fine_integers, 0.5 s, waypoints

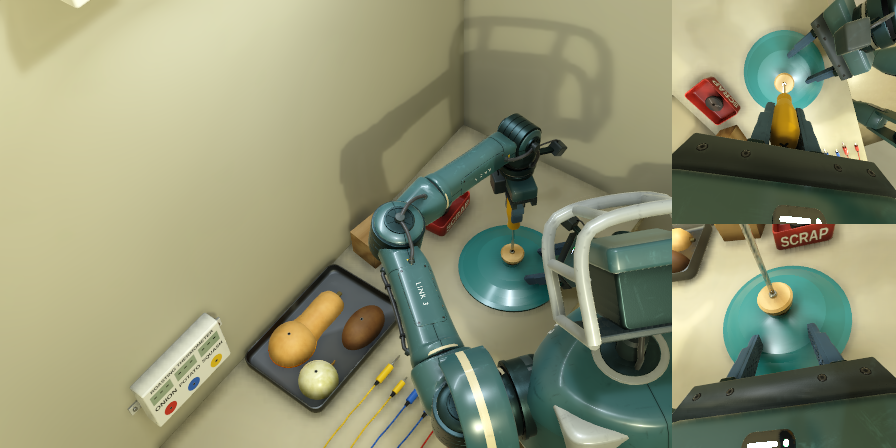R 465 -70 37, 50 56 -66, 74 -67 -1, 64. L 501 -24 196, 0 0 -100, -100 7 0, 27. Base. Camera -491 410 1552, 62 -6 -78, -23 -97 -11
46504,-6979,3731,-23671,-10439,-10712,6367,50150,-2433,19635,21419,-22965,70,2700,0,0,0

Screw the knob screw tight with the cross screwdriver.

46471,-6954,3181,-23752,-10450,-10531,6367,50462,-2792,19327,7033,-30621,3,0,2,-2,0
